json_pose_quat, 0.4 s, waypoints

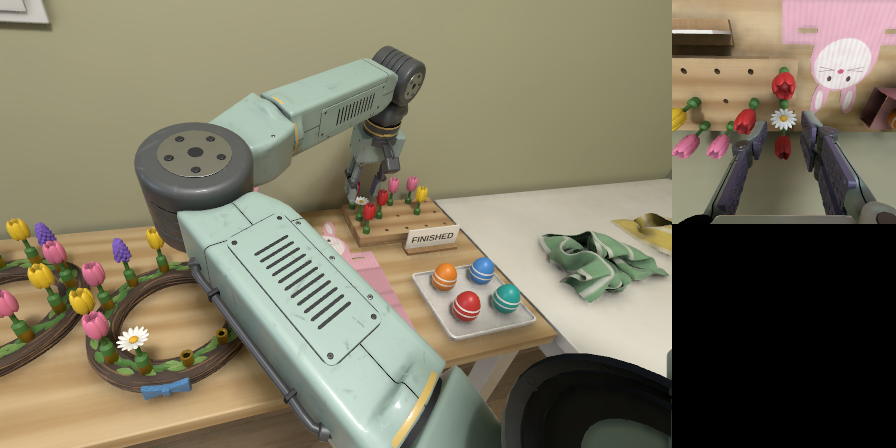R 645 -402 105, 21 -15 -97, 56 83 0, 41. Camera 311 132 455, 49 -66 -58, -77 -64 8
{"arm": {"position": [0.645, -0.402, 0.105], "rotation": [0.124, 0.290, 0.948, -0.039], "gripper": 0.041}}

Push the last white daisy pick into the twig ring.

{"arm": {"position": [0.646, -0.402, 0.081], "rotation": [0.124, 0.293, 0.947, -0.040], "gripper": 0.030}}
